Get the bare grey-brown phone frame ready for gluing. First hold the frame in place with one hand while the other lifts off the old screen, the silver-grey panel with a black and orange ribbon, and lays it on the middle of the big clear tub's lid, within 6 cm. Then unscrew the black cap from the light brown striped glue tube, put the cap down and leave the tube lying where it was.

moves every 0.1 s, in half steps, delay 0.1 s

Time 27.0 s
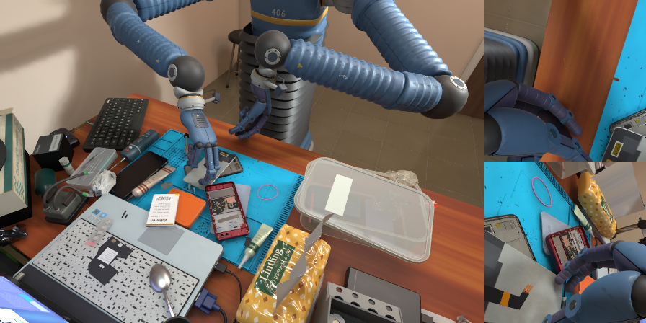C543 R473623372476595478557496418066t515501643i524582642m506583642r491532571e400564501 L499616402432566468449427455023t515478644i523440642m506439642r491468571e636591412

R500504503
R500504503
R500496503
Ri500501500
R499496501
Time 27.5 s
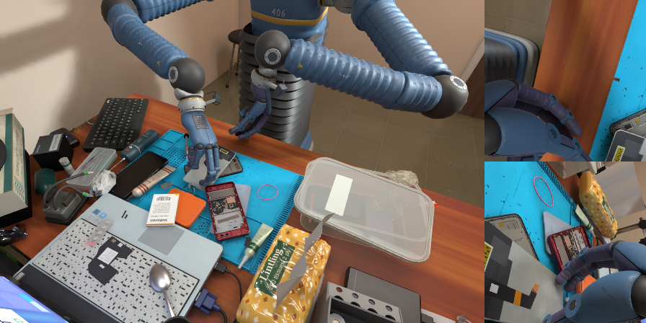C543 R473624372476595478557496418066t515501643i524582642m506583642r491532571e400564501 L499616403432566468449427455023t515478644i523440642m506439642r491468571e636591412

hold
hold
hold
hold
R500498503
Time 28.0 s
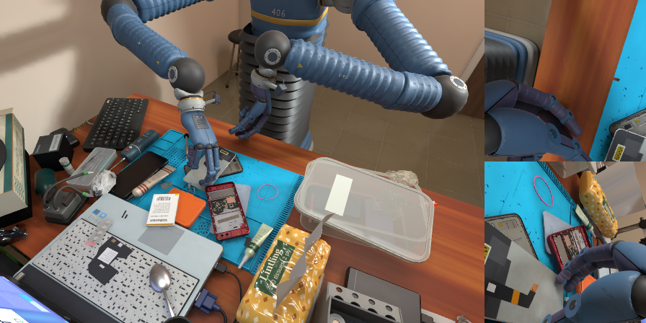C543 R473624372476595478557496418067t515501643i523583642m506583642r491532571e400564501 L499616403432566468449427455023t515478644i523440642m506439642r491468571e636591412

R500500503i500500501
hold
R499502501
R499502501i501500500
Ri501500500
hold
